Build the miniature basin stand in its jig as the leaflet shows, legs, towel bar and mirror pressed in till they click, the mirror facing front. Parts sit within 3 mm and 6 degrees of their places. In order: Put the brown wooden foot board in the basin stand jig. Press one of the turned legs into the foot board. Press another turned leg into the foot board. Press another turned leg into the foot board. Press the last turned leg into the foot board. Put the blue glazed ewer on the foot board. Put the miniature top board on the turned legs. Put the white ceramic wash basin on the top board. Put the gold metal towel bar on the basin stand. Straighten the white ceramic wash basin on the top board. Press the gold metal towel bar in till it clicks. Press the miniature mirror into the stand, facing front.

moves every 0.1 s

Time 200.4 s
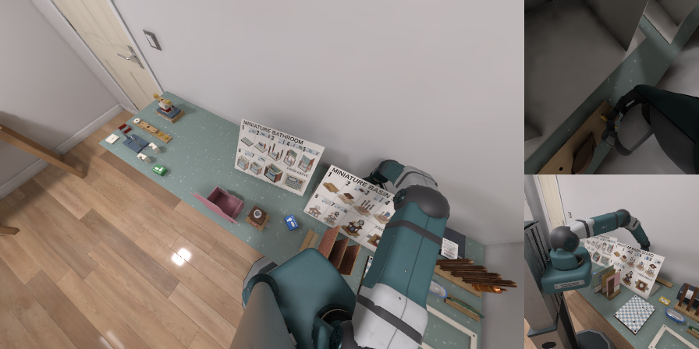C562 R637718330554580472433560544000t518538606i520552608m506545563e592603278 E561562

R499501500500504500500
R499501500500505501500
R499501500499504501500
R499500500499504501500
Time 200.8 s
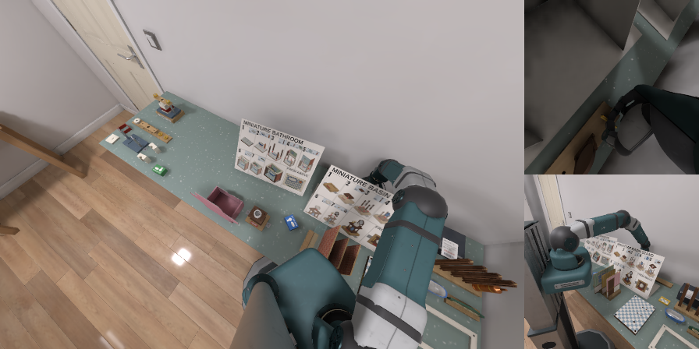C562 R636718330551580468436560547000t518538606i520552608m506545563e592604278 E561562

R499501500500505500500
R500500500500505500500
R500501500500504500500
R500500500
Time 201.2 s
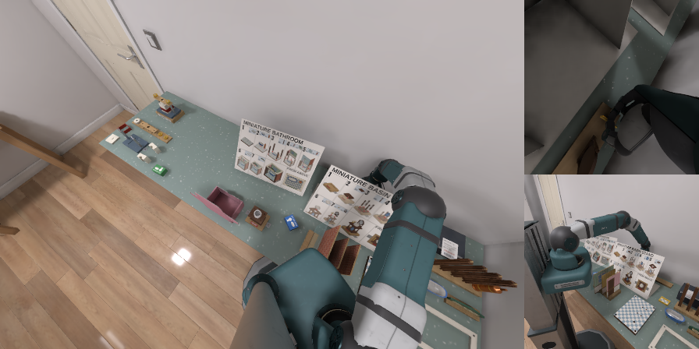C562 R636719330549580465438560551000t518538606i520552608m506545563e592605278 E561562

Rt501504498i501494495
hold
hold
R500500500
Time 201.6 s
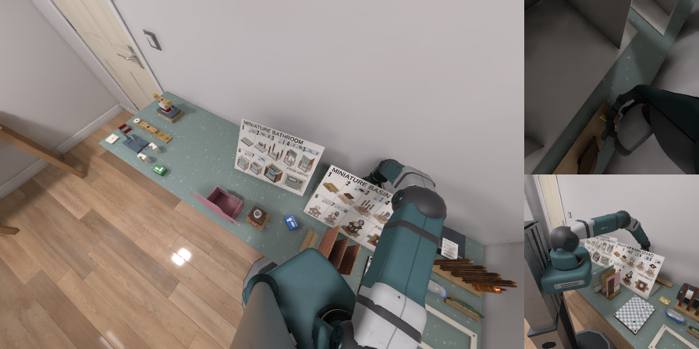C562 R636719330549580465439560551000t518538606i521551607m506545563e592605278 E561562

hold
hold
R502500499500501500500
R504501499
R504501499
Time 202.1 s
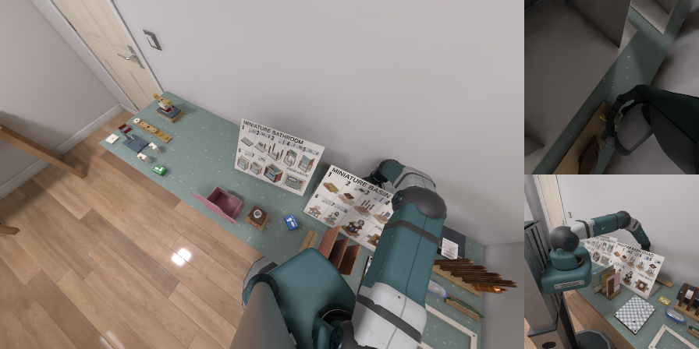C562 R637719330548580464439560552000t518538606i521551607m506545563e592605278 E561562

R501502499
R499502500
R499503500
R500503500
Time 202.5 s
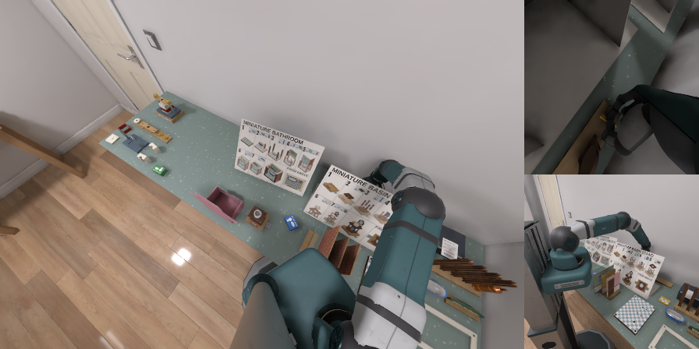C562 R637719330548580464439560552000t518538606i521551607m506545563e592606278 E561562

hold
hold
R500500500
hold
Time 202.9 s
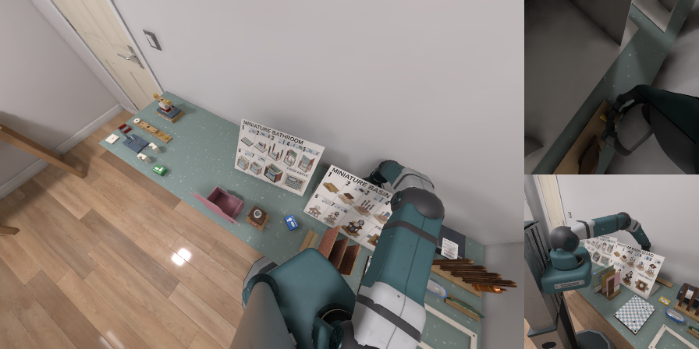C562 R637720330548580464439560552000t518538606i521551607m506545563e592607278 E561562

hold
R499501501
hold
R499501501
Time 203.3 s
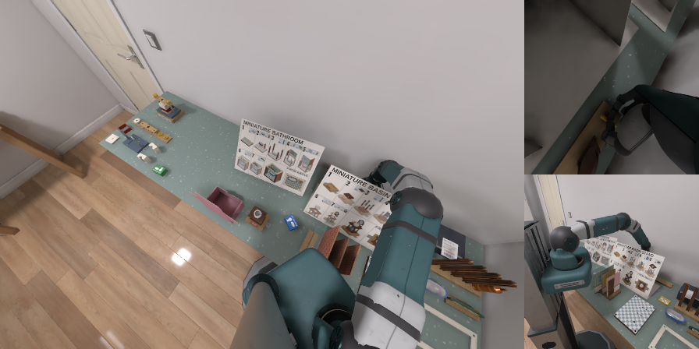C562 R637720330548580464439560552000t518538606i521551607m506545563e592607278 E561562

R499501501
hold
R499500500
hold
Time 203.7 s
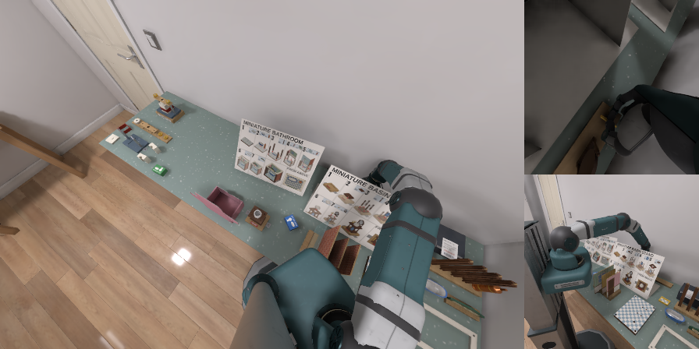C562 R636721330548580464439560552000t518538606i521551607m506545563e592608279 E561562

hold
hold
Rt500502500i499497498
Rt500499500i500499500
Rt500498500i500502500
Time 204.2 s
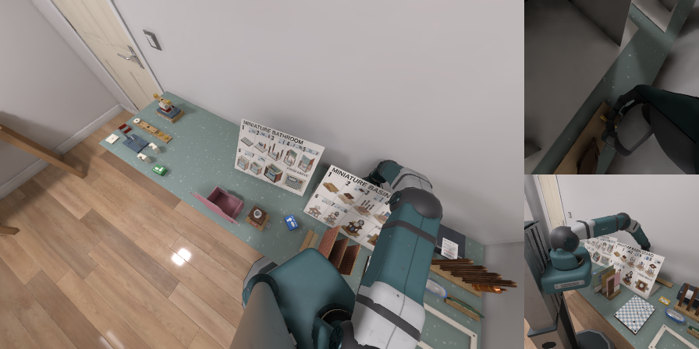C562 R636721330548580464439560552000t518538606i521551607m506545563e592607279 E561562

Rt500496500i501503500
Rt500497500
Rt500499500i500505500m500499502
Ri499506500m500499504
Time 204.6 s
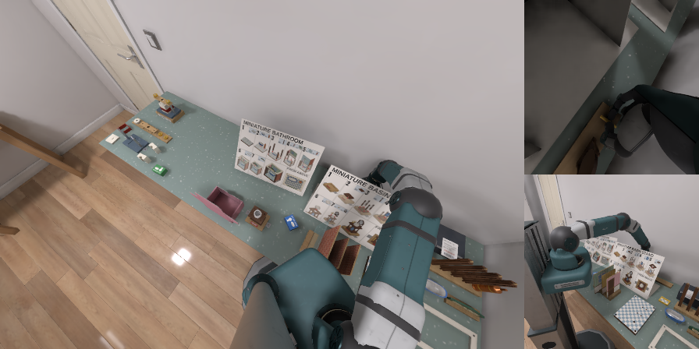C562 R636721330548580464439560552000t518534606i522554607m506544564e592607279 E561562

R500499500500499500500t500501500
R499498500t500499500i498506501m500500505
R498496500501498500500i497505501m500500505
R498493501501496499500i498501500m500500505
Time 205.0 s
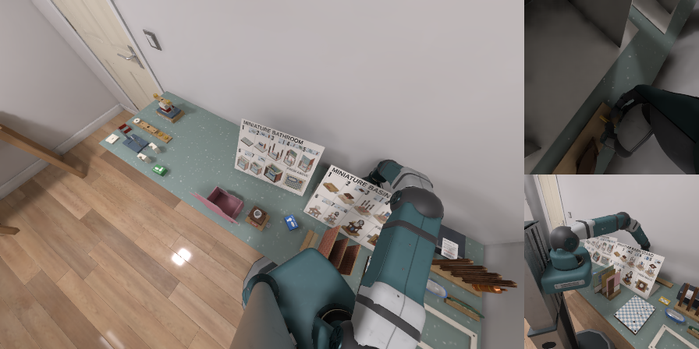C562 R636720330549580465439560551003t518534606i520561608m506543569e591606279 E561562

R499493501501495499500i499499500m500500504
R500493501501494499500
R501492501501492499500
R502490502502491498500
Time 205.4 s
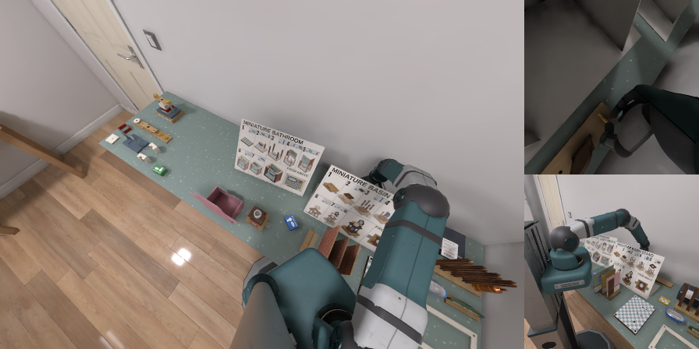C562 R636717331553580470435560547003t518534606i518561608m506543574e591602278 E561562

R503490502502491498500
R503490502502491498500
R504488503501491498500
R504488502501491499500
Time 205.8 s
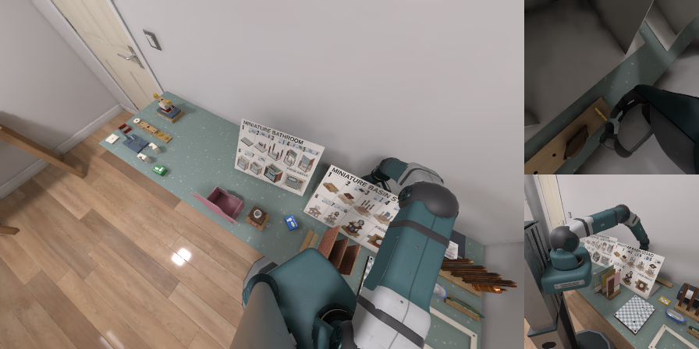C562 R637712333559579481431561539003t518534606i518561608m506543574e590597278 E561562

R504488503500493499500
R503491502500495499500
hold
hold
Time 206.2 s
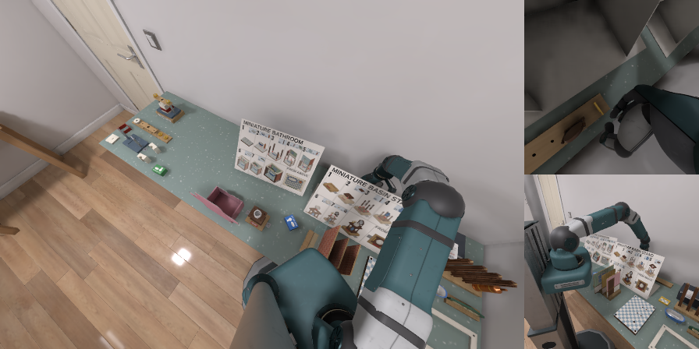C562 R639708334561578486429562533003t518534606i518561608m506543574e590594277 E561562

hold
Rt500499502i499501503
Rt500492509i498510511
Rt500477517i497526517
Rt498463515i497535512
